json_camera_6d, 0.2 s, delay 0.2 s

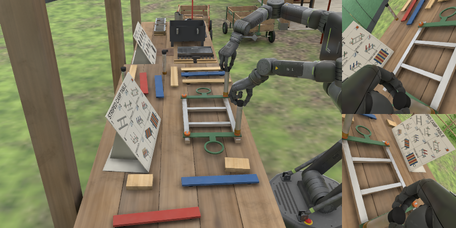R 303 -244 1821, 0 86 51, -75 34 -57, 21, tips 14 28 124, 24 64 125, 5 65 125, -9 41 58, -21 40 53. L 303 -50 1494, 2 86 51, 85 26 -46, 21, tips 16 -29 124, 23 -66 125, 6 -65 124, -9 -41 58, -21 -41 53. Base. Camera 1717, -1 -86 -51
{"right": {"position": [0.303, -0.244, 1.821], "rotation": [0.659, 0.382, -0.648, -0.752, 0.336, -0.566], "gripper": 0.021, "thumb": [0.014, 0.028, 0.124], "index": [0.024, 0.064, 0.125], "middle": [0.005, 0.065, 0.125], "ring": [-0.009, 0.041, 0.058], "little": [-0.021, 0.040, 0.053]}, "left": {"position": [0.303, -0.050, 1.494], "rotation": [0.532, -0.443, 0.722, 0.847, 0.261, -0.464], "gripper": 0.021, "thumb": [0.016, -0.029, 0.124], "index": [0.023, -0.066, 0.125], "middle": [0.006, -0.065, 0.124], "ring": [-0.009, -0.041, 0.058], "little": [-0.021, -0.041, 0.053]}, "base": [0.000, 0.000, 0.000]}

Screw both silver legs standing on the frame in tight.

{"right": {"position": [0.302, -0.244, 1.820], "rotation": [0.135, 0.508, -0.851, -0.991, 0.073, -0.114], "gripper": 0.007, "thumb": [0.019, 0.056, 0.113], "index": [0.021, 0.049, 0.120], "middle": [0.005, 0.051, 0.118], "ring": [-0.010, 0.042, 0.057], "little": [-0.021, 0.041, 0.052]}, "left": {"position": [0.302, -0.051, 1.493], "rotation": [0.911, -0.229, 0.344, 0.413, 0.462, -0.785], "gripper": 0.006, "thumb": [0.017, -0.056, 0.114], "index": [0.021, -0.050, 0.120], "middle": [0.006, -0.052, 0.119], "ring": [-0.010, -0.042, 0.056], "little": [-0.021, -0.042, 0.051]}, "base": [0.000, 0.000, 0.000]}
